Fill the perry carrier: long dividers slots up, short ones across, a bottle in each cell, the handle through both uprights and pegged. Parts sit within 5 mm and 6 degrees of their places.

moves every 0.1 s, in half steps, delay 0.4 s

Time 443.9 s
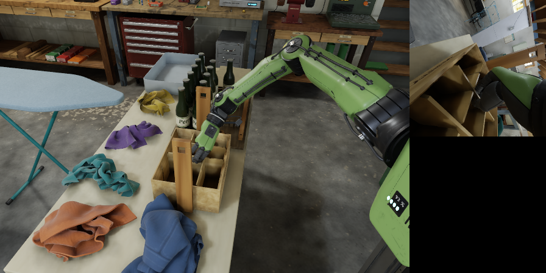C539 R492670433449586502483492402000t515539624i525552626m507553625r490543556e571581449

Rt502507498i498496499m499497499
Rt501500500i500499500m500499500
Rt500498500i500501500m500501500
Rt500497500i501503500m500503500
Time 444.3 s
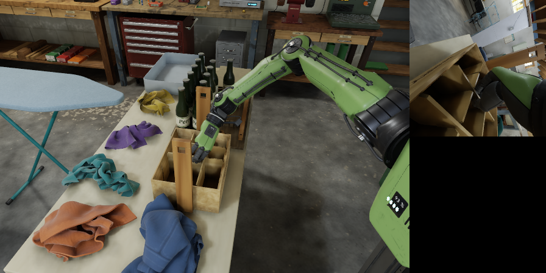C539 R492670433449586502483492402000t516539624i525552626m507553625r490543556e571581449

R500502500t500497499i500506500m500504499
Rt500496500i500508500m500506500r500499502
Rt500498500i499505499m500504500r500498506
Rr500497507
Rr500498506
Rr500500504
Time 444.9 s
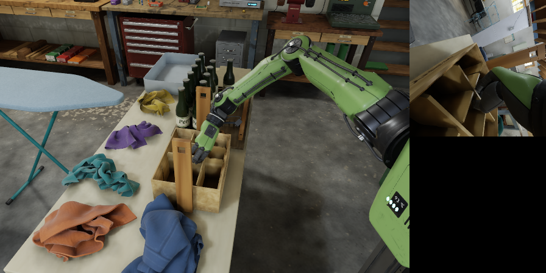C539 R492670433449586502483493402006t515535624i525556626m506556625r490543556e571581449

Rr500500503
hold
hold
R500496500
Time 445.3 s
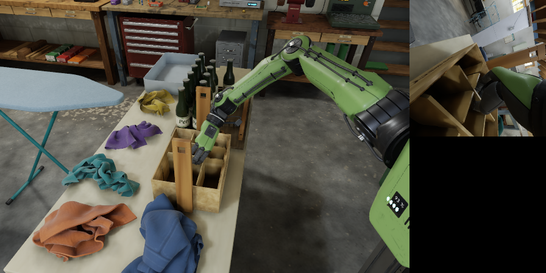C539 R492670433449586502483493402012t515533624i524561625m506560625r490540563e571581449

R500482500e500484500
R501468499e500468500
R501462499i499500500e501462501
R501470499e501470501
R501484499e501486501
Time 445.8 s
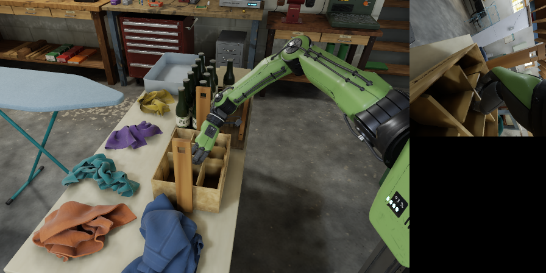C539 R492670433449586502483493402012t515533624i524561625m506560625r490540566e571581449

R500496500
hold
hold
hold
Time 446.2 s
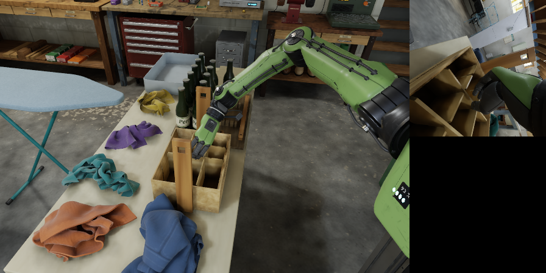C539 R492663433449586502483493402012t515533624i524561625m506560625r490540566e571574449

R506496503493500499500t500498500i500502500m500503500
R512492508484502499500
R521490516477502501500m500502500
R528488525473502500500
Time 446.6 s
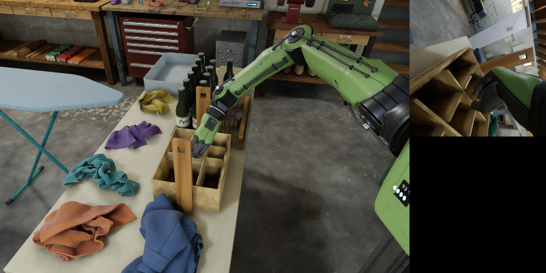C539 R492663433449586502483493402012t515533624i523561625m506560625r490540566e571574449

R542486543470504495500
R556486561470504492500
R561488576477508487500
R558490585486512482500
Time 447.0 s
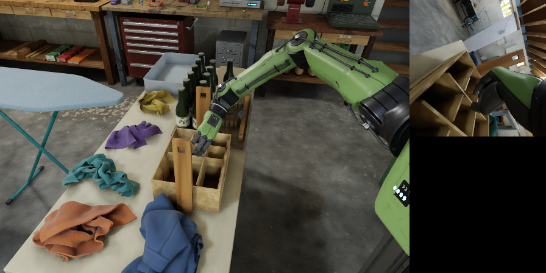C539 R495661435450586492482481404016t515531624i523563625m506563625r490540566e574577450

R553494588495516479500
R547496588500520479500
R540496587504524477500
R531498582507528477500
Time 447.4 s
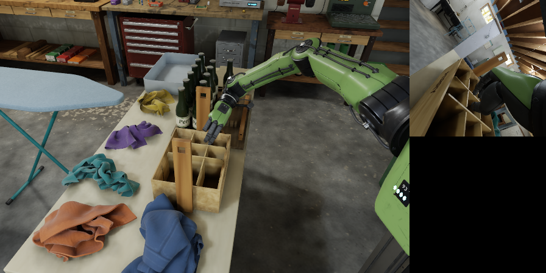C539 R506658448455587478475465410016t515531624i523563625m506563625r490540566e580583451

R523498577509530478500
R517500571510532482500
R509498567512532484500
R506498565512532484500
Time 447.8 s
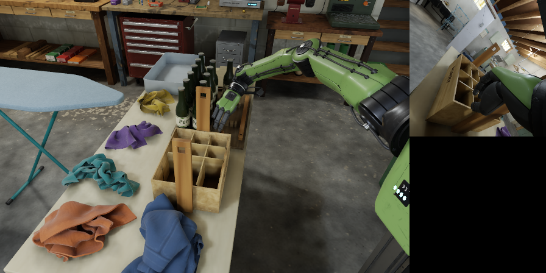C539 R516657467466593485456470415016t515531624i523563625m506563625r490540566e581584451

R503496562512532487500
R502496561511534488500
R502496561512534489500
R502494561514534491500
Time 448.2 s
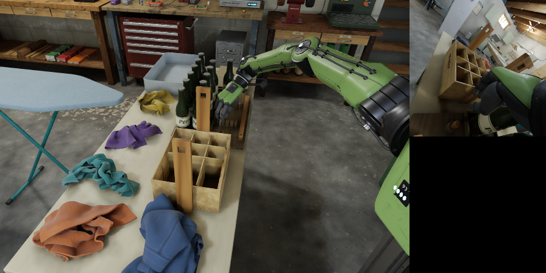C539 R519657482477597498435483426016t515531624i523563625m506563625r490540566e580583451

R500494559512534492500
R500492559514534494500
R500492559515534495500
R500490559515534495500
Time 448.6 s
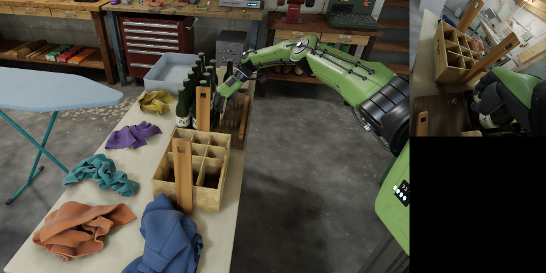C539 R520657496486598511418495443016t515531624i523563625m506563625r490540566e578582451

R502490558515534498500
R503490556517534499500
R505488558516534501500
R504486555517532502500
